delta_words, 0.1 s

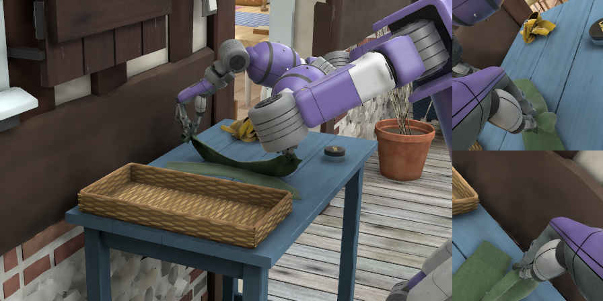R -84 577 1865, -2 100 0, -99 -2 10, 0, tips 14 39 126, 20 52 126, 4 52 126, -13 47 122. L 159 578 1715, -13 99 -9, 47 -2 -88, 0, tips 15 -38 125, 21 -52 126, 5 -46 125, -12 -47 122. Base. Camera 1450, 0 32 95, 100 -1 0

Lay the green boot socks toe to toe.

R left 14 down 29 near 33 tipaway 0t503522492i499487495m500495497r500500500 L left 15 down 29 near 32 tipleft 5t502479492i500514494m500505497
